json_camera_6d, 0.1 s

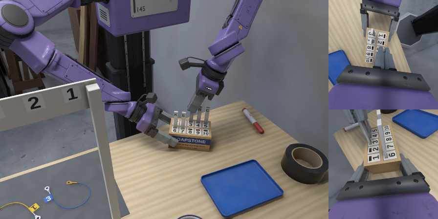R 33 74 822, 85 48 22, -12 59 -80, 82. L 89 -8 783, -36 72 59, 12 -59 79, 4. Camera 588, 2 -80 -60
{"right": {"position": [0.033, 0.074, 0.822], "rotation": [0.513, -0.649, -0.562, -0.123, 0.592, -0.796], "gripper": 0.082}, "left": {"position": [0.089, -0.008, 0.783], "rotation": [-0.926, -0.356, -0.122, 0.124, -0.594, 0.795], "gripper": 0.004}}

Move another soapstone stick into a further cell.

{"right": {"position": [0.033, 0.075, 0.822], "rotation": [0.513, -0.649, -0.562, -0.124, 0.592, -0.796], "gripper": 0.077}, "left": {"position": [0.089, -0.011, 0.780], "rotation": [-0.926, -0.357, -0.122, 0.124, -0.595, 0.794], "gripper": 0.000}}
